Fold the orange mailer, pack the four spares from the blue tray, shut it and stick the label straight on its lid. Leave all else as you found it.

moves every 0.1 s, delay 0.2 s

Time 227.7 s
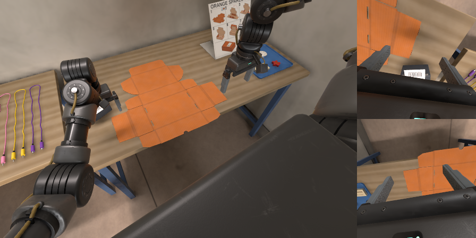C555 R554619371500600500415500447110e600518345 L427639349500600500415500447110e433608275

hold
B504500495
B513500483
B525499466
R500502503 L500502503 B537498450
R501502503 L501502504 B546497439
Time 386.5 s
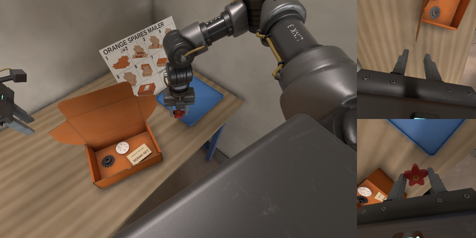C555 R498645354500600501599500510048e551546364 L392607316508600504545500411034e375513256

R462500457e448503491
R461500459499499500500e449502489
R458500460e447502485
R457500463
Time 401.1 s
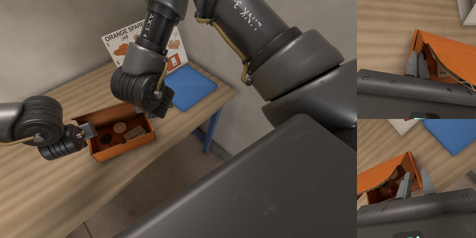C555 R475621352481580557597508521029e502519344 L414636330473576559590498544002e381551274

R484470522482535506500
R479475516482535506516
R474481510482535506500
R467489501482535506520
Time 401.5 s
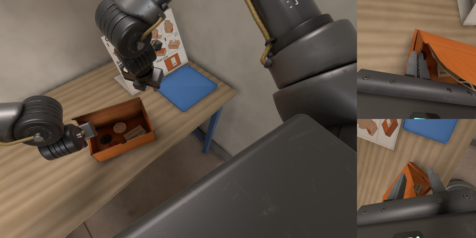C555 R471609362497591541594516471054e518510349 L414636330473576559590498544002e381551274

R459496493482535506500
R454501487483534506522e467518492
R451503484485532506500
R451505483488526505510
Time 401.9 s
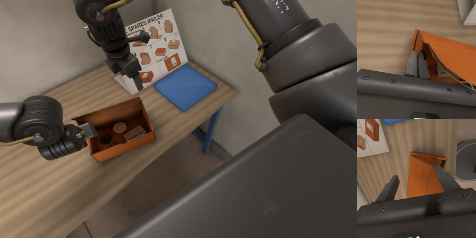C555 R456605361503599515567509426088e513513348 L414636329473576559590498544002e381551274

R455508482493515503500
R467510483 L500501500500500499516
R486510483500501501500
R500508489 L502496496
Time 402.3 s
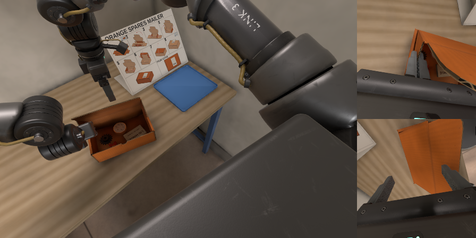C555 R437608354500600500541500409105e498521342 L414636329473576558590498544002e381551274

R504504496 L506486490e503486504
L509479485e508476506
L508479483e510474506
R500500499 L502483484e505480502
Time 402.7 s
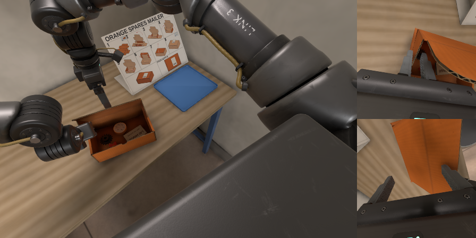C555 R436610351500600500540500408105e495524341 L415633327474577559590497544018e381549274

L493488486e496490496
L480496489501502500500e474501478
L464504491503506499500e446518450
L458509491506510498497e432528425
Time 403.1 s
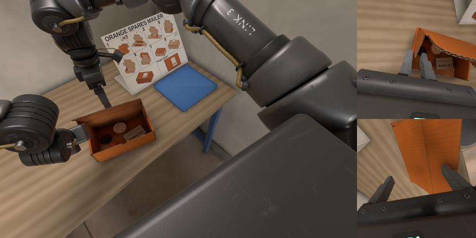C555 R436610351500600500540500409105e495524341 L414626321474576559590497544018e382540274

L465510493508513498500e438534417
L476507496510515498500
L486507499511517498500
L494506501513521498500
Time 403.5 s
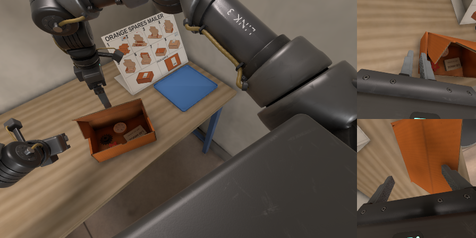C555 R436610351500600500541500409105e496524341 L401630318484572567595492530015e361549250

L501506503515524498496
L505507503517525498500
L507507502518526497500
L508507501517526497500
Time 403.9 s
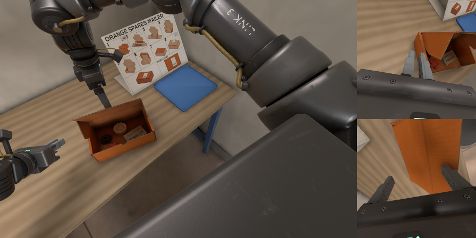C555 R436610351500600500540500409105e495524341 L399633318508560580599487500011e350565222

L508508500517526497496e502514492
L509508499516526497500e504514502
L508508498516526497500e505514508
L508508498515525497500e507517513
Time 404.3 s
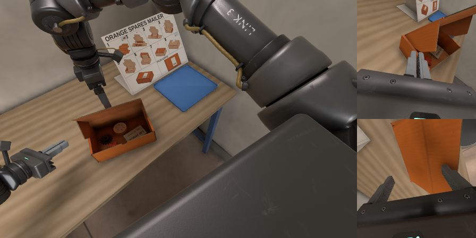C555 R436610351500600500540500409105e495524341 L401636318540540583592487462004e350574213

L510511497515525498495
L515515499513523498500
L518517502510518498500
L517515505506509498500
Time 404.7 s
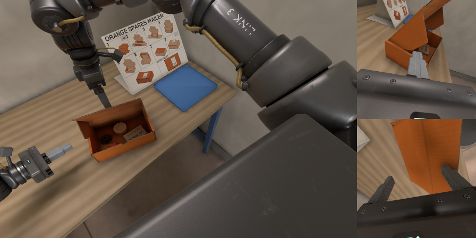C555 R436610351500600500540500409105e496524341 L405640317568522570572496431000e353580218

L514512505502503499500
L508506502
hold
hold
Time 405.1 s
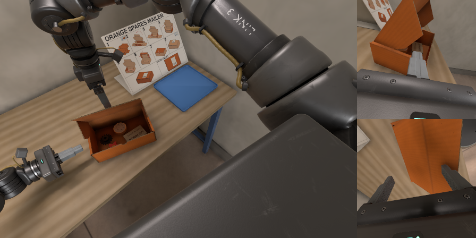C555 R436610351500600500540500409105e495524341 L411646319577515562563500422000e358588226

hold
L505501502
L511503505
L518504508
R501501498 L521506510
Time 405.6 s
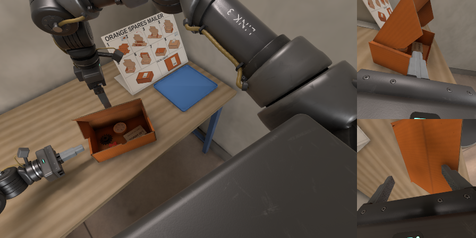C555 R436610351500600500540500409105e495524341 L412646319577516562563500422000e359589226

R505507492 L517508508
R509513485 L509510504
R511517481 L503509501
R510518481500499500500 L501509499
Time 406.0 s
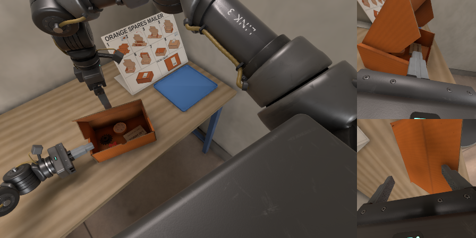C555 R437611349500600500541501409105e496524342 L419649323577516562563500422000e362592230

R508518484e502507504 L500510499
R506518487
R505519491
R504521492499500499495 L500509499
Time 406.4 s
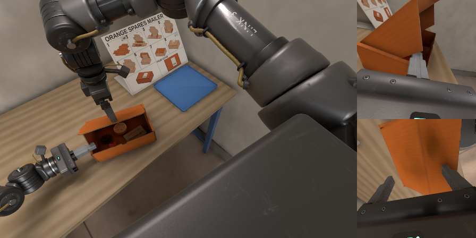C555 R440618342499600501541501409105e498528345 L419650324577514562563501422000e363594232

R503523495
R501522498500500500489
R500521500
R499520504501500500483
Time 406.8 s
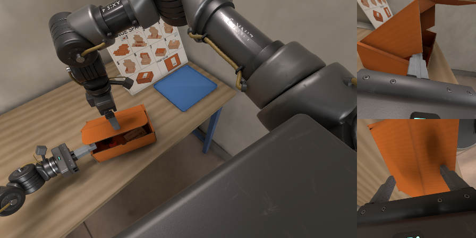C555 R442626339500600500541500409099e498532346 L419651324577514562563501422000e363594232

R499519504499499499500
R498517506499500499486
R497513508503500501500
R497510509508500503490
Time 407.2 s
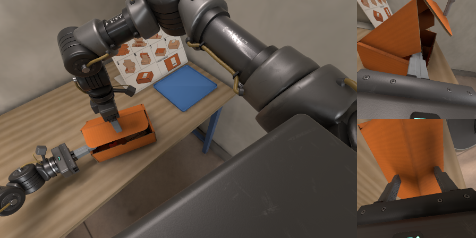C555 R442633338500600499541499409074e497538347 L419651324577514563563501422000e363594232

R497509509511500504500
R498509507510500504497 L500507499
R498508506506500503500 L499503499
L498498498
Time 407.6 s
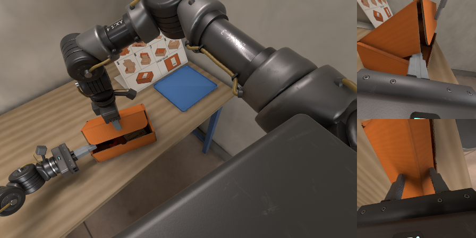C555 R441635340497600507541508409054e496539347 L419651324577514563563501422000e363594232

L494495497
L489493496
L488493495
L488496495
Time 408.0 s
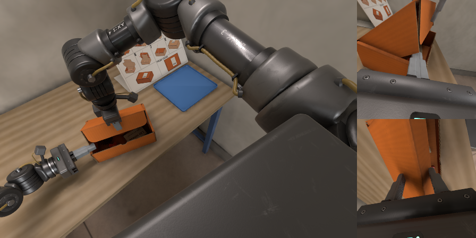C555 R441636341494599512540514409053e497539346 L419650322577516562563500422000e362593230

L492500498501499500500
L495505500
L499508500
L500509500
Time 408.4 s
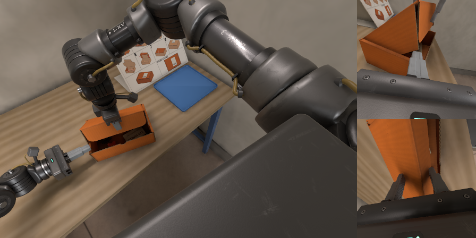C555 R441636341493599513540514410053e497539347 L415649321576516562563500423000e360591229

R501502502 L500509500
hold
L500509499
hold
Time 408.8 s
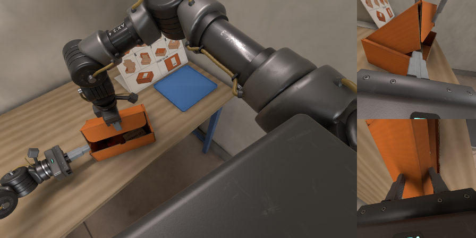C555 R441637341493599513540514410053e497539347 L415650322576514563564501423000e361594229

hold
R501510499508502502500e493501495
R502518496515504505503
R502519495515503505500
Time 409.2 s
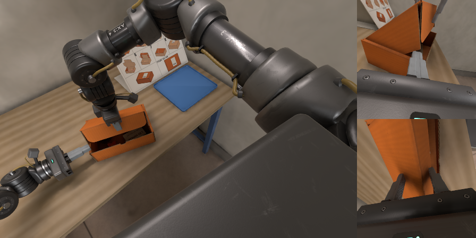C555 R441637341493599513540514410053e497539347 L415650322576513563564501423000e361594229

R501515497510501504504
R501512498507500503500
R501512498506500502504
R501512497505500502500
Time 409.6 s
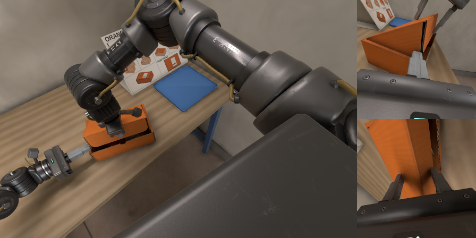C555 R442642339488594530535533412061e492542344 L415650322576513563564501423000e361594229

R501511496502500501522
R503507492491500495500 L497505499497501502500
R505501490479500491528 L494501500497502502500
R505498488476500490500 L490493500498503501500
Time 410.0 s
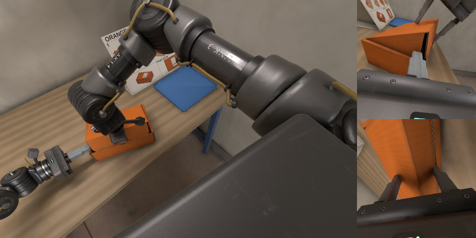C555 R442646336484592537534540415080e490546342 L415650322576513563564501423000e361594229

R505499488479500492500 L487485500499503501500
R504504489483500493500e505503505 L483479496
R503508493486500495500 L480477493
R502511496490500496500 L479477491
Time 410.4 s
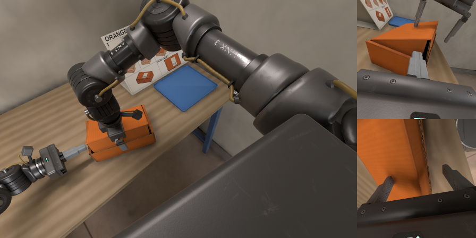C555 R445646331496599510537511408108e495546345 L411647321578515560561500421000e360590228

R501512497493500497500 L480479492
R501511498495500497500 L484483493
R500508499496500498500 L488488495
R500506499 L493493497
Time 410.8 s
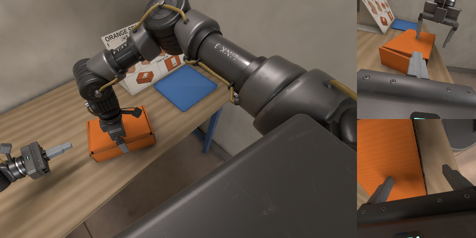C555 R445650330501600496537495407108e496549346 L403638318578516560561500421000e355583224

R500506500
hold
hold
hold
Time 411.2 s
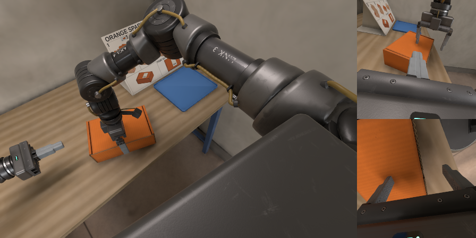C555 R445652329503600493537492407108e495551346 L400635316579516560561500420000e354580221

hold
hold
L500501501
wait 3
R501491500 L496501498499498497500
R502480501499498500488 L493501494497495493510
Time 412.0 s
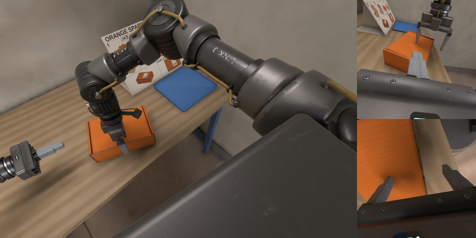C555 R445652330503600493537492407108e495551346 L400635317579516560561500420000e354580222

R506475509499492501500 L489500489495492489507
R512479517498485501475 L486498487494489487508
R516486523498481501500 L484499486494488486500
R517492525498480502487 L484500486494488485505
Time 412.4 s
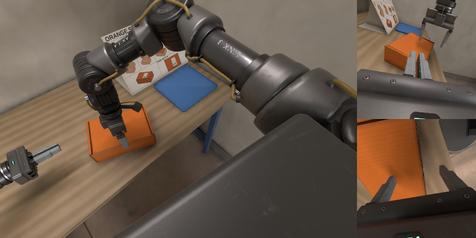C555 R447645332503600492544492411089e497547347 L397635314575510565566489426004e354583217

R517495525498481502500 L484501486494488484500
R517495525497481502487e515488507 L483501485493488485500
R517495525498480502500 L484501485493488485500
R517494525498480502487 L483500485494488485505e502505477
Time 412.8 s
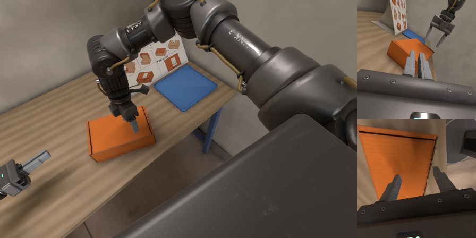C555 R454641341503599490567490426063e505542351 L390635308564502577573468440008e354588205

R517495524498481502500 L483501485494488485500
R516495525498481502487 L483501486494488485500
R517495525498480502500e514496506 L483501485494487485500
R517494524498480502487e513500506 L483501485494488485504
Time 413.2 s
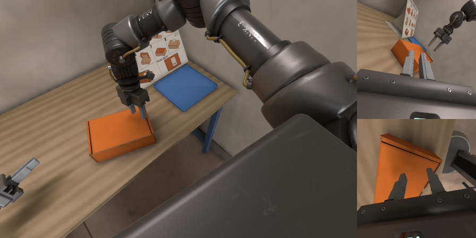C555 R461639352503599487585491448038e511537354 L382635302550498587573447457013e355590195

R517494524498480502500e513503506 L483502485494488485500
R517495524498480502489e511504505 L483502485493488485503
R517496525498480502500e509504504 L483503484493488485500
R516495524499481502493e508500503 L483502484494488485500
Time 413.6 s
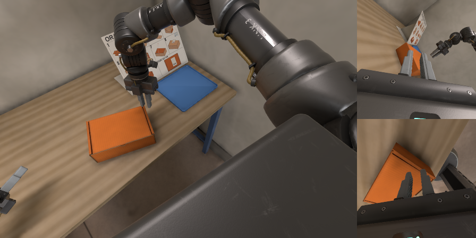C555 R468636362504599485596492475012e516536357 L375636296533497594566429475020e357591186

R514496520499484501500e505501502 L483503484494488485500
R510497514499489501500e502502501 L483502484493488485504
R505499507499494500500 L482502484493488485500
L483503484494488485503
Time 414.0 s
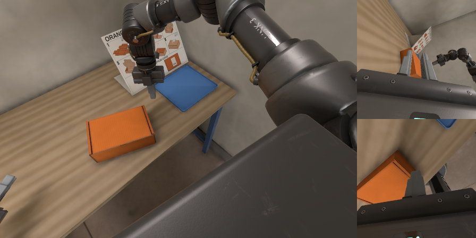C555 R474635371506599484600494499000e520537358 L368637289517501599552415492024e357589179

L483504484494488486500
L483504483493488486500
L483503483493488485500
L484503484494488485504
